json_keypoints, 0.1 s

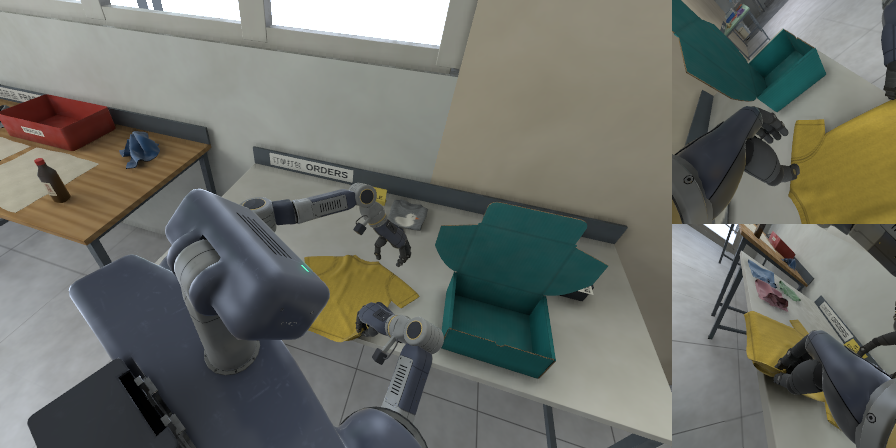R 413 38 57, 4 26 -97, 13 96 26, 0, tips 15 39 125, 22 52 126, 3 49 126, -12 47 122, -28 49 109. L 627 109 130, -1 0 -100, -37 93 0, 49, tips 15 -15 125, 21 -78 125, 4 -79 125, -12 -80 121, -27 -82 109. Base. Camera -56 -237 923, 58 48 -66, 67 -75 4
{"right": {"points": [408.2, 6.6, 172.6, 411.3, 28.1, 54.1, 414.0, 47.2, 59.4], "thumb": [14.8, 38.7, 125.4], "index": [22.1, 51.8, 126.1], "middle": [2.9, 48.6, 125.9], "ring": [-12.3, 47.0, 121.8], "little": [-27.6, 48.7, 109.3]}, "left": {"points": [627.9, 109.5, 249.6, 614.0, 141.4, 129.7, 639.5, 77.2, 129.6], "thumb": [15.1, -14.9, 124.6], "index": [20.9, -78.5, 125.3], "middle": [4.1, -79.4, 125.3], "ring": [-12.1, -80.1, 121.3], "little": [-27.3, -81.7, 109.3]}, "base": [0.0, 0.0, 0.000]}

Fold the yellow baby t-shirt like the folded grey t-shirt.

{"right": {"points": [408.1, 6.4, 172.4, 411.3, 27.9, 54.0, 414.0, 47.2, 59.3], "thumb": [15.8, 51.8, 121.1], "index": [20.8, 43.7, 123.1], "middle": [3.8, 44.3, 123.8], "ring": [-12.3, 47.5, 121.8], "little": [-27.0, 49.3, 109.3]}, "left": {"points": [628.4, 92.8, 248.3, 613.6, 119.7, 128.3, 640.7, 64.9, 128.3], "thumb": [15.0, -19.8, 123.6], "index": [21.0, -76.1, 125.3], "middle": [4.1, -79.1, 125.8], "ring": [-12.1, -77.5, 121.3], "little": [-27.2, -79.1, 109.3]}, "base": [-0.1, 0.1, 0.000]}
